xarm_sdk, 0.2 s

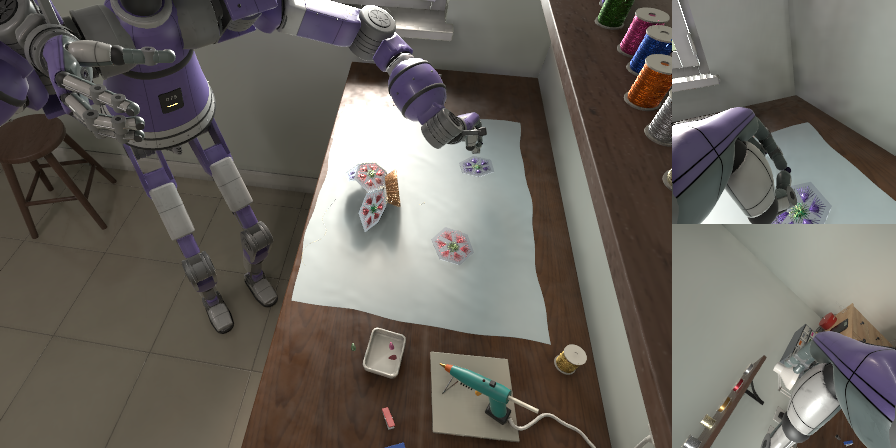R 474 -100 1309, 62 78 -10, 78 -62 2, 96, tips 15 -12 123, 21 106 124, 4 106 125, -13 107 122. L 440 639 826, 26 46 -85, 63 -75 -21, 0, tips 18 -36 106, 19 -54 108, 7 -44 67, -10 -41 60. Camera 956 -173 1590, -52 36 -78, 57 82 -1
right.set_servo_cartesian([474.1, -99.6, 1308.9, 167.0, -84.1, 64.3])
right.set_gripper_position(850)
right.move_thumb(15.0, -12.1, 123.1)
right.move_index(21.1, 105.7, 124.2)
right.move_middle(4.0, 106.4, 125.3)
right.move_ring(-12.5, 106.7, 121.6)
left.set_servo_cartesian([440.0, 639.4, 825.9, -166.4, -28.8, 33.6])
left.set_gripper_position(0)
left.move_thumb(17.7, -35.9, 106.0)
left.move_index(18.8, -54.2, 107.9)
left.move_middle(6.7, -43.9, 67.5)
left.move_ring(-9.9, -41.1, 59.8)

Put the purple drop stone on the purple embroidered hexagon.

right.set_servo_cartesian([474.3, -99.5, 1308.7, 167.1, -84.0, 64.1])
right.move_thumb(14.9, -12.0, 123.1)
right.move_index(21.1, 105.6, 124.3)
right.move_middle(3.9, 106.3, 125.3)
right.move_ring(-12.6, 106.7, 121.6)
left.set_servo_cartesian([445.4, 640.8, 804.4, -170.2, -26.9, 35.9])
left.set_gripper_position(3)
left.move_thumb(17.6, -38.4, 105.0)
left.move_index(18.9, -51.4, 106.2)
left.move_middle(6.7, -44.0, 67.2)
left.move_ring(-10.0, -41.5, 59.4)
